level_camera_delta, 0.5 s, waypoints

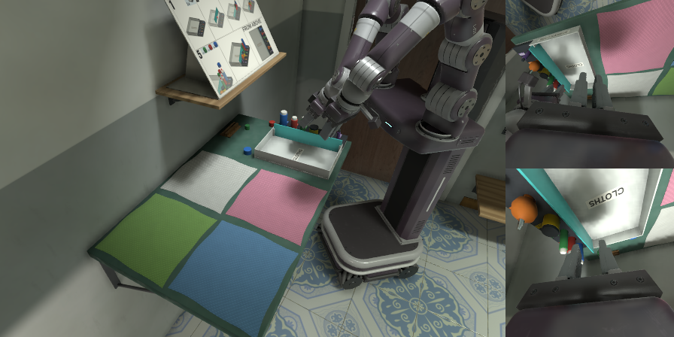R 192 570 964, -40 85 34, -64 1 -76, 34. L 218 488 755, -22 93 30, -80 1 -60, 15. Base. Camera 704, -1 64 77, 100 1 0

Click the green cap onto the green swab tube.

R399521535504500507500 L500500500
